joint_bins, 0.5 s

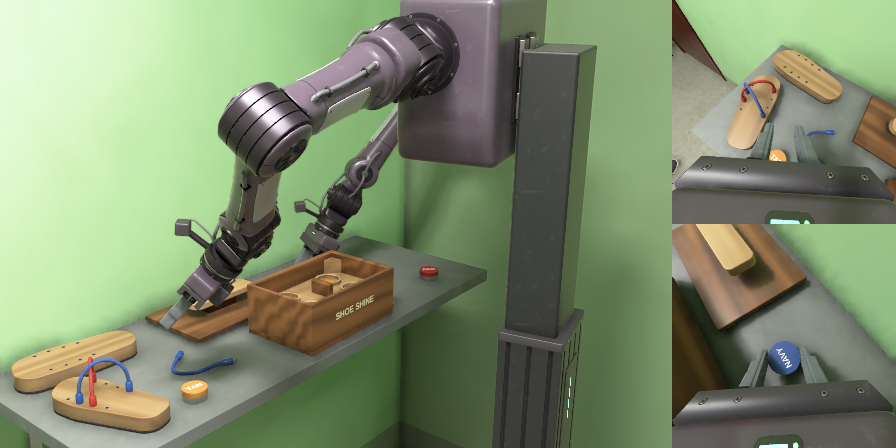R joints 66 45 -123 81 -5 -2 -106, 505 -185 25, 37 42 -83, 75 -66 0, 44. L joints 41 80 -92 119 3 -52 -77, 434 348 151, 63 22 -75, 32 -95 0, 29. Torso joints 889. Base. Camera -423 1340 729, 45 -84 -31, -88 -48 0

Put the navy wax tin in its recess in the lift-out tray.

150 151 131 168 109 113 132 80 128 128 128 128 129 128 128 67 128 128 128 128
